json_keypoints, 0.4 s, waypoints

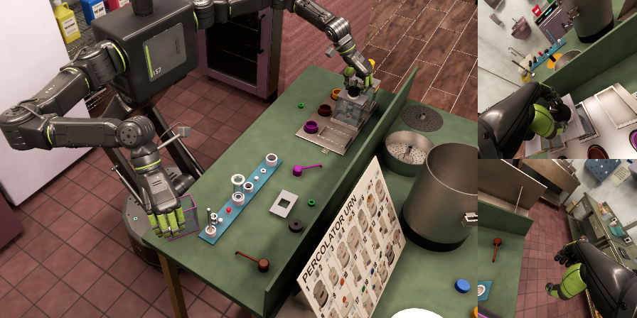R 541 -396 265, 1 0 -100, 93 -37 1, 50, tips 15 14 124, 21 79 125, 4 80 125, -12 80 122, -27 82 109. L 561 450 161, 0 0 -100, -98 -18 0, 33, tips 15 -21 124, 24 -69 125, 6 -68 125, -9 -40 58, -21 -40 53. Base. Camera 1033 -721 1066, -45 52 -73, 76 65 -1
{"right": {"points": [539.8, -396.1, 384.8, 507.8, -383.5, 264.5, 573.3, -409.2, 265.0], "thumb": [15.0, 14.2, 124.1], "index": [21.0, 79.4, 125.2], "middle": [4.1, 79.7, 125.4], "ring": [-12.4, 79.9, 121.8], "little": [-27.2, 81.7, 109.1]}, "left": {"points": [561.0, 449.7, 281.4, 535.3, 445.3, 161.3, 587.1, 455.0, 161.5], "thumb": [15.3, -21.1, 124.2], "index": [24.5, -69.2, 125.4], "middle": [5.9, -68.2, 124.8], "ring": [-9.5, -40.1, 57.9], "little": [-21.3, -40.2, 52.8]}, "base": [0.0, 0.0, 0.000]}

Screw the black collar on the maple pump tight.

{"right": {"points": [540.1, -396.2, 384.6, 507.9, -383.3, 264.4, 573.6, -409.1, 264.8], "thumb": [15.1, 14.8, 124.5], "index": [20.9, 79.7, 125.2], "middle": [4.0, 79.5, 125.4], "ring": [-12.5, 80.6, 121.7], "little": [-27.1, 81.8, 109.1]}, "left": {"points": [561.3, 451.2, 279.8, 545.0, 458.7, 159.6, 579.4, 442.8, 159.9], "thumb": [17.5, -47.1, 117.0], "index": [22.3, -55.2, 121.8], "middle": [5.8, -57.0, 121.2], "ring": [-10.0, -41.1, 56.4], "little": [-21.4, -41.6, 51.0]}, "base": [0.0, -0.2, 0.000]}
